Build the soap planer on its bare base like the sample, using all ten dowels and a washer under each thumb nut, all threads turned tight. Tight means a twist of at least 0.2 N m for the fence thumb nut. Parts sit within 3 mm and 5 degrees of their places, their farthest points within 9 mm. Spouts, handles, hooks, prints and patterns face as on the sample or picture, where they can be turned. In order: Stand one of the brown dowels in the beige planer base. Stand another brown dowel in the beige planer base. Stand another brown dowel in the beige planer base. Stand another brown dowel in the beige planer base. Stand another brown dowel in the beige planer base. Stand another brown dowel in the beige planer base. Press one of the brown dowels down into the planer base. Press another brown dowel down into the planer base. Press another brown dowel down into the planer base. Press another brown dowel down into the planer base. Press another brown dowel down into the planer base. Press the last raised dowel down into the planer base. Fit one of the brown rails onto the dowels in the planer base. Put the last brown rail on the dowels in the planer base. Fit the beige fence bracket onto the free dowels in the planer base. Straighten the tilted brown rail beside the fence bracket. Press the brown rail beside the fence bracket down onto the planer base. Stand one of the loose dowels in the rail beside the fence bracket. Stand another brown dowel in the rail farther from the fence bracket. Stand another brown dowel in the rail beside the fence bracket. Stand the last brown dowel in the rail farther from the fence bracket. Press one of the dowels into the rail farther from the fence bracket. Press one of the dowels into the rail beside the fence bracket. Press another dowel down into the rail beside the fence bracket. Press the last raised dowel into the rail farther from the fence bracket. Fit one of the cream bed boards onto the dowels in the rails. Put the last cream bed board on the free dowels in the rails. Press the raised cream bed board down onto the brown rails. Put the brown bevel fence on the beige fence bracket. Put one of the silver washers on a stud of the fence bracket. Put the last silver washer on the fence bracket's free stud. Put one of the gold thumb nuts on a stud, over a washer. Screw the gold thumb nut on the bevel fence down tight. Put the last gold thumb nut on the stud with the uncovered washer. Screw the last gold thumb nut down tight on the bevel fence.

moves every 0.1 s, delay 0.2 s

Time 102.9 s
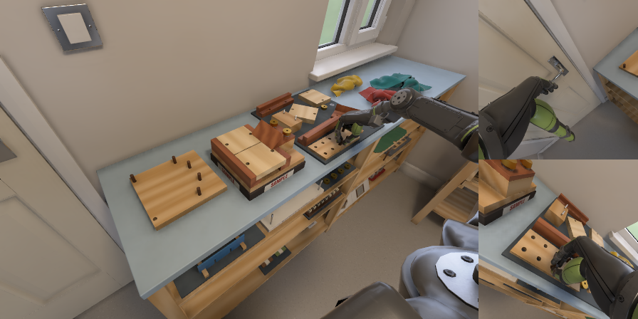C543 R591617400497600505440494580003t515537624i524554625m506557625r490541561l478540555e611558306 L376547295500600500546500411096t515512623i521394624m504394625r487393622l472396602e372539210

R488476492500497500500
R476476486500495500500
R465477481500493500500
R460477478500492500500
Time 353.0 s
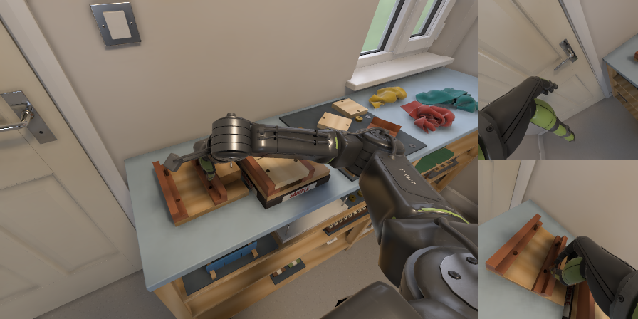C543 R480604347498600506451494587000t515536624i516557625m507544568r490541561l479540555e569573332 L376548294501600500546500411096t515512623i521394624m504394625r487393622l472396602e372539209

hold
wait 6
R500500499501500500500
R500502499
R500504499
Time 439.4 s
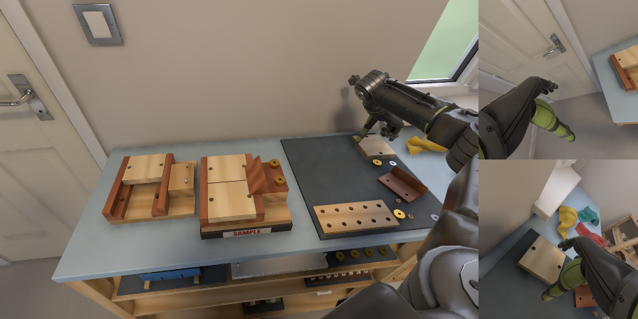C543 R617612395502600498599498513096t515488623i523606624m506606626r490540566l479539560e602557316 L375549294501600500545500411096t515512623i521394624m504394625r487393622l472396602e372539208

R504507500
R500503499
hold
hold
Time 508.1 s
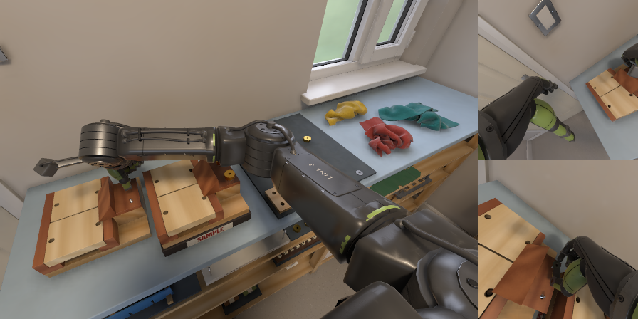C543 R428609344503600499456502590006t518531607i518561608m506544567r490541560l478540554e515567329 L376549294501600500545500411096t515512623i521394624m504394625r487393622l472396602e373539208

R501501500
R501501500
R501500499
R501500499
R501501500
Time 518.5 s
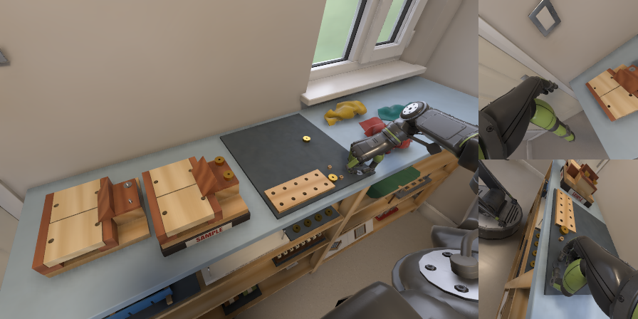C543 R596628370500600499401500487006t518531607i518561608m506543567r490540560l479540554e610562307 L376549294501600500545500411096t515512623i521394624m504394625r487393622l472396602e372539208

R495484498501501500500
R488479496500502500500
R478477494500504500500m500500499r500501499l500501499
R467477491500506500500
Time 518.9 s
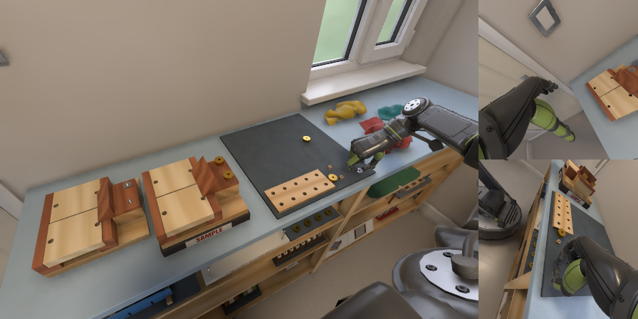C543 R592622369500600499401500490006t518531607i518561608m506544566r490541558l478541552e612559304 L376549294501600500545500411096t515512623i521394624m504394625r487393622l472396602e371539208

R458478489500507500500
R453481488500508501500
R450483487500508501500
R449484487500509501500
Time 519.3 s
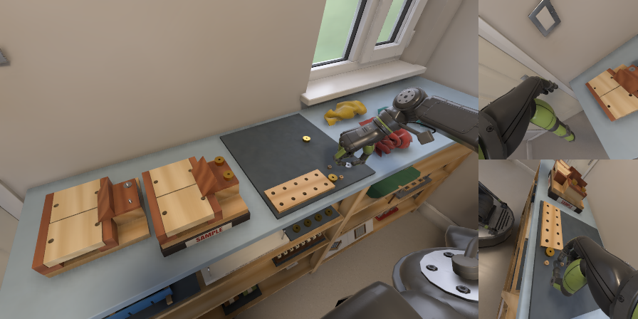C543 R577614366500600499400500499006t518531607i518561608m506544565r490542558l478541552e616553298 L376549294501600500545500411096t515512623i521394624m504394625r487393622l472396602e372539208

R450484487501509500500
R450485487500509500500
R451485488500508501500
R450485488500508501500
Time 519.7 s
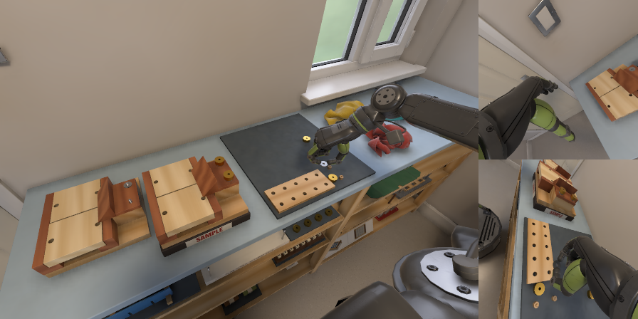C543 R555608360500600500401501512006t518531607i518561608m506544565r490542558l478541552e617552297 L376549294501600500545500411096t515512623i521394624m504394625r487393622l472396602e372539208

R450485487500509501500
R450485487500509500500
R451485488500509500500e486509521 Le500501500
R451485488500509501500e483506524
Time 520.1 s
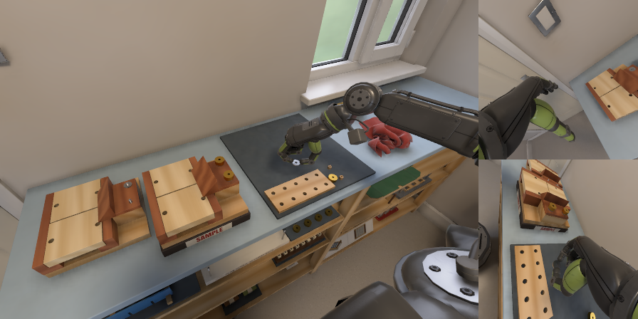C543 R531601355500600500403500526006t518531607i518561608m506544565r490542558l478541552e614556302 L376549294501600500545500411096t515512623i521394624m504394625r487393622l472396602e372539208

R450484488500509501500e478508527
R450485487500509500500
R451486487500509500500
R451486487500509501500
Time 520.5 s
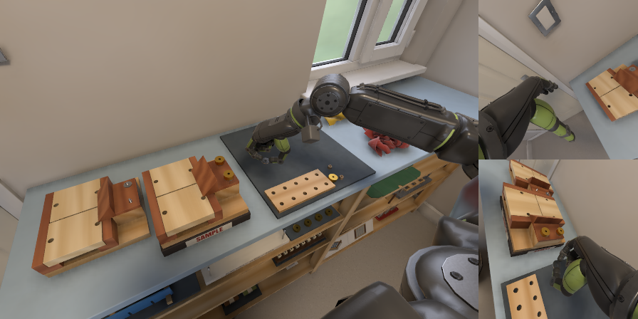C543 R512595350500600500407500536006t518531607i518561608m506544565r490542558l478541552e604559314 L376548294501600500546500411096t515512623i521394624m504394625r487393622l472396602e372539208

R450487487500509501500
R450489487500509500500
R450493487500509500500e450499527
R450496487500509501500
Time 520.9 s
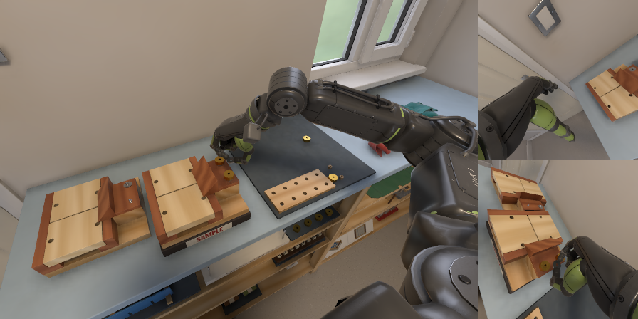C543 R491590345500600500412500548006t518531607i518561608m506544565r490542558l478541552e586562328 L376549294501600500545500411096t515512623i521394624m504394625r487393622l472396602e372539208

R450499487500509501500
R450503487500509500500
R450507487500509500500
R451511487501509500500
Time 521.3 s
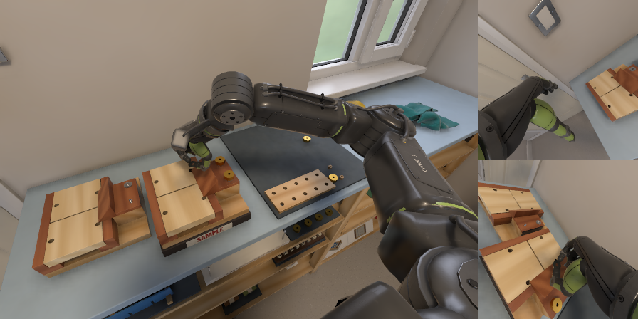C543 R466591339500600500421500561006t518531607i518561608m506544565r490542558l478541552e562562336 L376549294501600500545500411096t515512623i521394624m504394625r487393622l472396602e372539208

R452514488501508501500
R454515488500508501500e448504496
R458515489500508500500e454502494
R463514490501507500500
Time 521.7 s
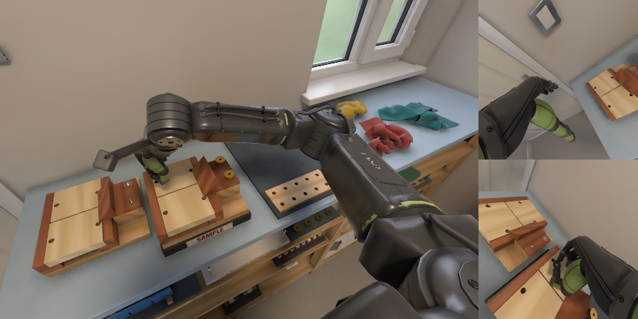C543 R447596334500600500428500569006t518531607i518561608m506544565r490542558l478541552e539564336 L376549294501600500545500411096t515512623i521394624m504394625r487393622l472396602e372539208

R473514493501505501500
R483514495500503501500
R493511498
R499507499
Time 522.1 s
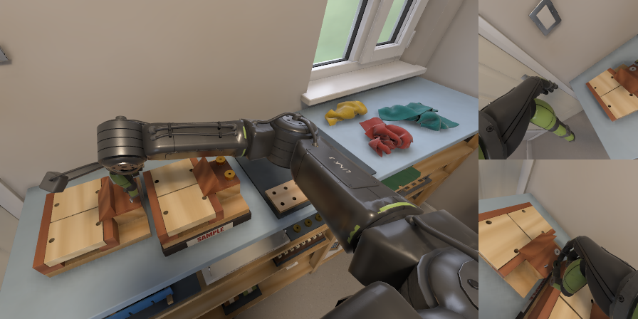C543 R435603331500600500434500575006t518531607i518561608m506544565r490542558l478541552e525566333 L376549294501600500546500411096t515512623i521394624m504394625r487393622l472396602e373539208

R502503500
hold
hold
hold
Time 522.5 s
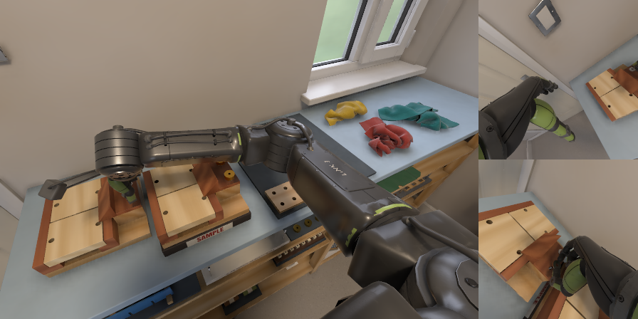C543 R434605331500600500434500575006t518531607i518561608m506544565r490542558l478541552e525567333 L376549294501600500545500411096t515512623i521394624m504394625r487393622l472396602e372539208

hold
hold
R503499500t499502499i501494497r499501500
hold
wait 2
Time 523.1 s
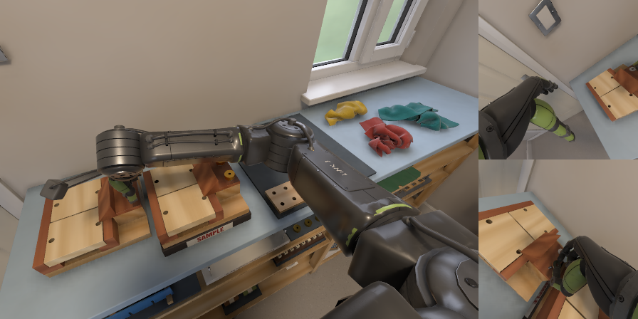C543 R434605331500600500434500575006t518531607i518561608m506544565r490542558l478541552e525568333 L376549294501600500545500411096t515512623i521394624m504394625r487393622l472396602e372539208

hold
hold
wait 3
R500500500498500499500
R500501500496500498500
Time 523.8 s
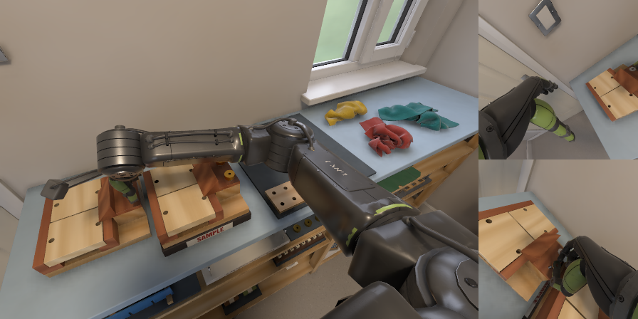C543 R434605331500600500434500575007t518531607i518560608m506544565r490542558l478541552e525568333 L376549294501600500545500411096t515512623i521394624m504394625r487393622l472396602e372539208

R500503501497500498500
R501506500
R502507500
R502506500
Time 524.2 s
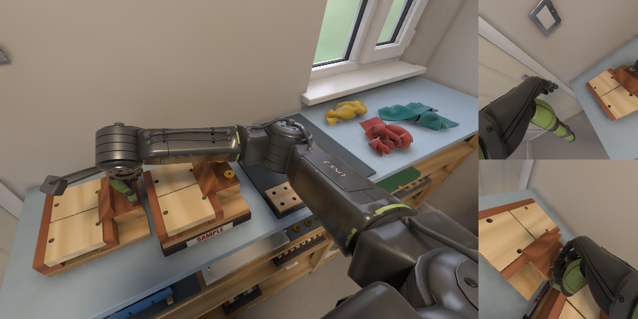C543 R434607331503600496434505575007t518531607i518560608m506544565r490542558l478541552e524568332 L376549294501600500545500411096t515512623i521394624m504394625r487393622l472396602e372539208

R501504500
R501502499
R501500499
hold
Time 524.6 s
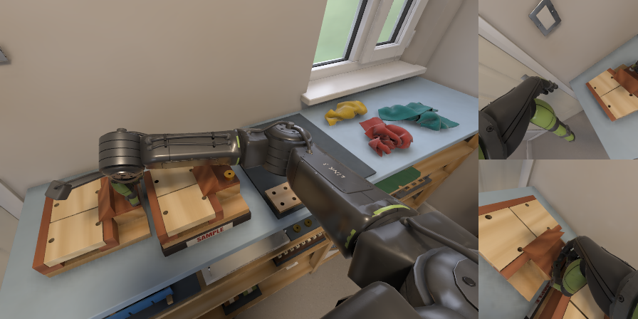C543 R434609331503600496434504575007t518531607i518560608m506544565r490542558l478541552e524569332 L376549294501600500545500411096t515512623i521394624m504394625r487393622l472396602e372539208

hold
R502500500
hold
R501501500
hold
R501501499
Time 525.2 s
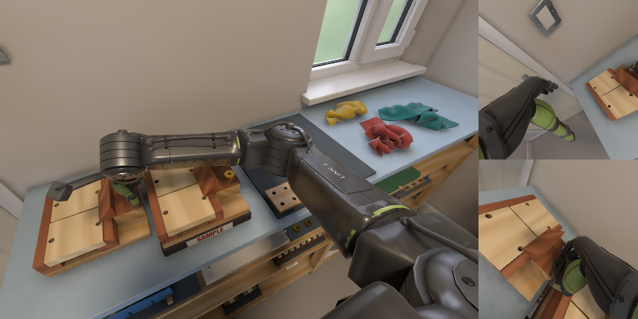C543 R434610331503600496434504575007t518531607i518560608m506544565r490542558l478541552e524570332 L376549294501600500545500411096t515512623i521394624m504394625r487393622l472396602e372539208

hold
R502501500
R501502500
R501502500
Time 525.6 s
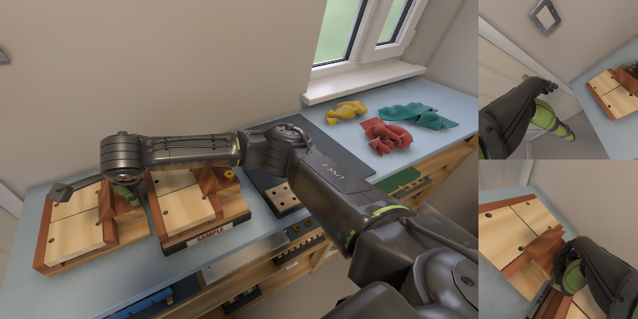C543 R434610331503600496434504575007t518531607i518560608m506544565r490542558l478541552e525570332 L376549294501600500545500411096t515512623i521394624m504394625r487393622l472396602e372539208

R501502499
hold
hold
hold
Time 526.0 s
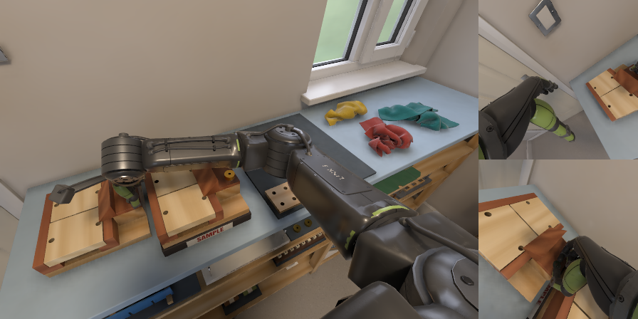C543 R434612331503600497434504575007t518531607i518560608m506544565r490542558l478541552e525571332 L376549294501600500545500411096t515512623i521394624m504394625r487393622l472396602e372539208

Rt500502499i500497499
Rt501500500i500499500
Rt500498500i500502500
Rt500495500i500505500
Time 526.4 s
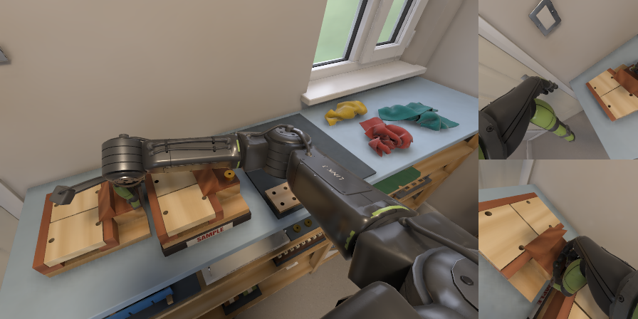C543 R434612331503600496434504575007t518531607i518560608m506544565r490542558l478541552e525571332 L376549294501600500545500411096t515512623i521394624m504394625r487393622l472396602e372539208

Rt499494500i499508500m500500502r500500502l500500501
Rt499496499m500499505l501498503
Rt499499499m500500506r501497504l501497504
Rm500500506r500498504l500499503
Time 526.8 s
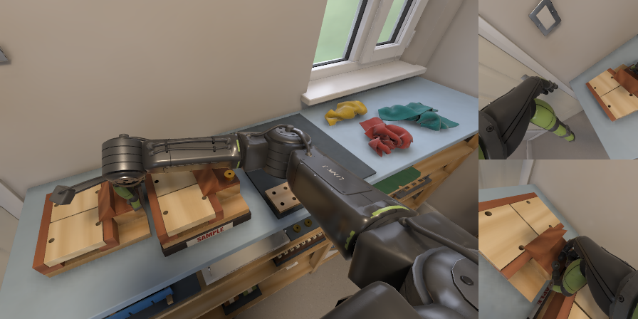C543 R434612331503600496434504575016t517525607i517567608m506544567r490542559l478541553e525571332 L376549294501600500545500411096t515512623i521394624m504394625r487393622l472396602e372539208

Rm500500504r500500502l500500502
Rm500500503r500500502l500500502
Rr500500502
Rr500499503l501500502
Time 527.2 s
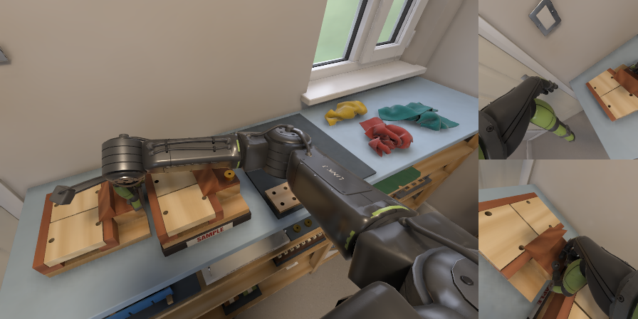C543 R434612331503600496434504575016t517525606i517568608m506544574r490540563l478539557e525571332 L376549294501600500545500411096t515512623i521394624m504394625r487393622l472396602e372539208

Rr500500502
R501495500r500500502l501500502
R501488500
R501482500l500500501
R502478499
R502482499e499488502
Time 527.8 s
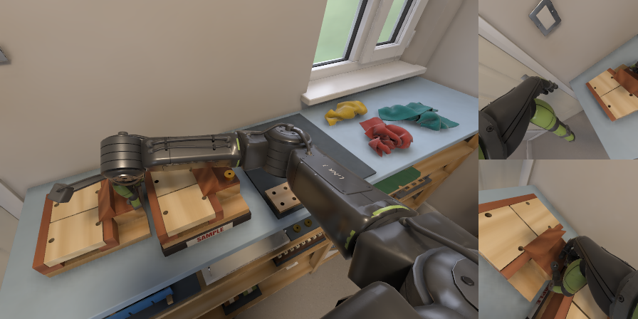C543 R434609331503600496434504575016t517525606i517568608m506544574r490540566l479539559e524569332 L376549294501600500545500411096t515512623i521394624m504394625r487393622l472396602e372539208

R501491500
R501497500
hold
hold
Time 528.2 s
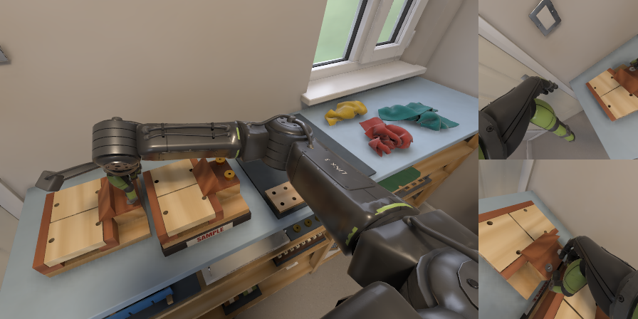C543 R434603331503600496434504575016t517525606i517568608m506544574r490540566l479539560e524566333 L376549294501600500545500411096t515512623i521394624m504394625r487393622l472396602e372539208

Rt500500501i500501502m500500501
Rt501494509i500509511m499501512
Rt500481517i501523517m498512533
Rt500470516i503531513m499541547
Rt498470507i505523505m501555536
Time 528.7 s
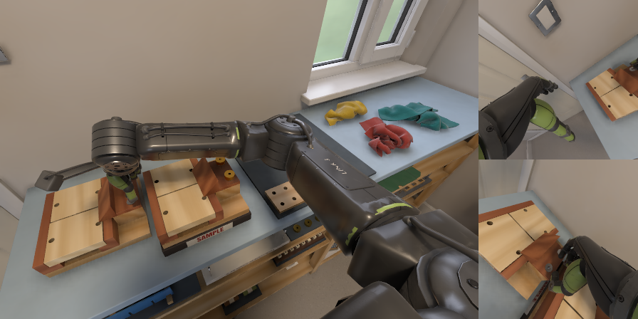C543 R434603331503600496434504575029t518518616i517580620m505545589r490540566l479539560e524566333 L376549294501600500545500411096t515512623i521394624m504394625r487393622l472396602e372539208

Ri506510499m502543517
Rt498492498i504505499m501527502
hold
hold
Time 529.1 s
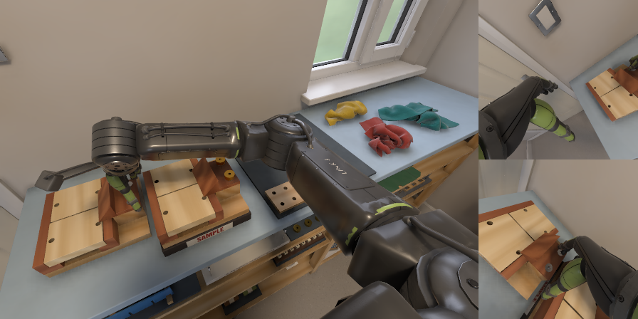C543 R434603331503600496434504575096t516489623i523601626m506600626r490540566l479539560e524566333 L376549294501600500545500411096t515512623i521394624m504394625r487393622l472396602e372539208

R504491501t500511501i500489500m500489500
R508482504m500488500
R518479510500501501500t500514501i500489500m500489500
R529479516t500512500i500490500m500489500
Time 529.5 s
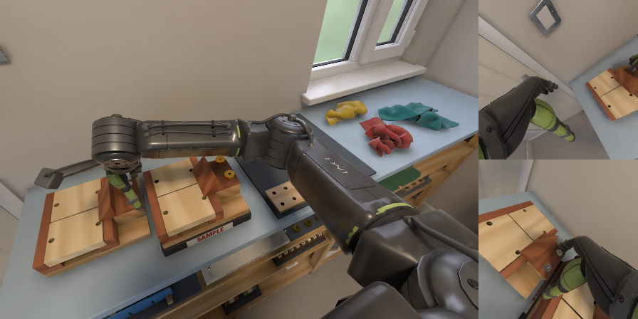C543 R435600332503600497434504575083t515497624i523594626m506596626r490540566l479539560e525564333 L376549294501600500545500411096t515512623i521394624m504394625r487393622l472396602e373539208

R539479522500502500500t500512500i500489500m500488500
R544478524501503500500t500512500i500489500m500488500
R546478526501503500500t500511500i500489500m500488500e544488506
R547480526501502500500t500510500i500495500m500490500
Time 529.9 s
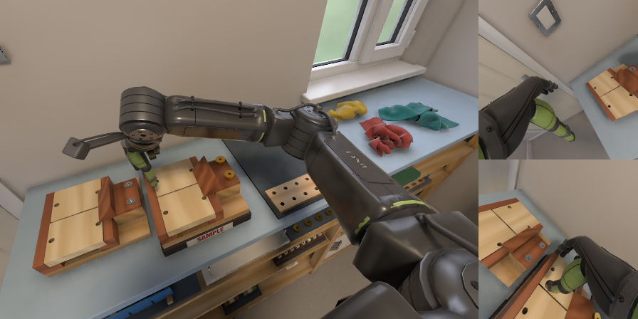C543 R450591341502600497436503577056t515511625i523581626m506583626r490540566l479539560e539561337 L376549294501600500545500411096t515512623i521394624m504394625r487393622l472396602e372539208

R548485527500502500500t500502500i500494500m500495500
R548491527500503501500t500503500m500497500
R549497528501503501500t500501499m500498499
R549502528501503500500t500507499i500496499m500495499r500500497l500500498
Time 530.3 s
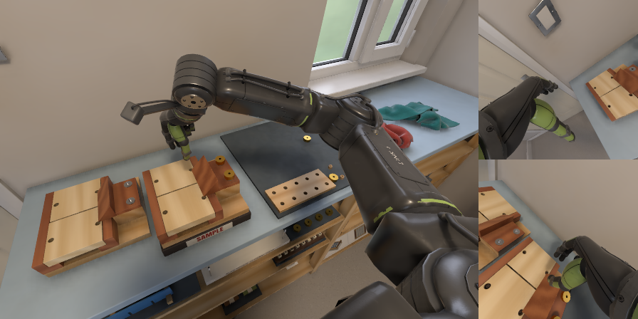C543 R470585353501600498439502579040t515519625i523573626m506574626r490540566l479539560e559558337 L376548294501600501545500411096t515512623i521394624m504394625r487393622l472396602e372539208

R549507528t500501500i500499500m500499500r500500499l501500500
R548510528501502500500i500501500r500500501l500500501e543501485
R548513527501503500500l500500501e541501483
R548514526501503500500r500500501
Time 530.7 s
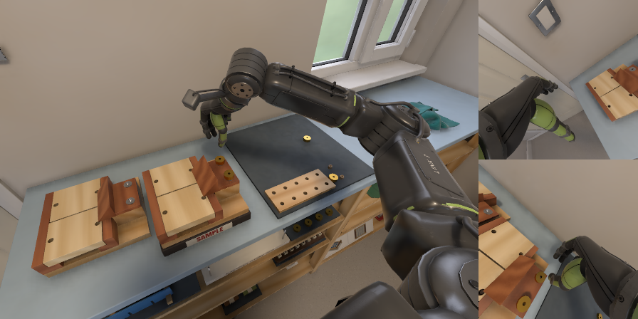C543 R493588367500600499442501582035t515522624i523572626m506571625r490540566l479539560e578560332 L376548294501600500545500411096t515512623i521394624m504394625r487393622l472396602e372539208

R547515527501503500500
R547515527501503501500
R547515527501503501500
R547514527501503500500
